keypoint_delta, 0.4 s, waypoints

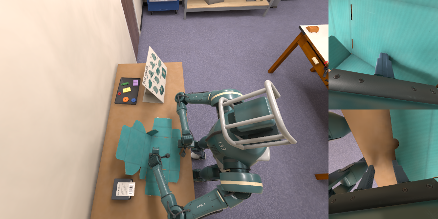R 124 1108 259, 3 100 -1, -100 3 7, 45. L -93 1119 231, -4 87 48, -7 48 -87, 0. Base. Camera 1135, -3 88 47, 100 3 0

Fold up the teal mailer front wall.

R494474501486505500477495501 L503512501503501497503501498 B500500500
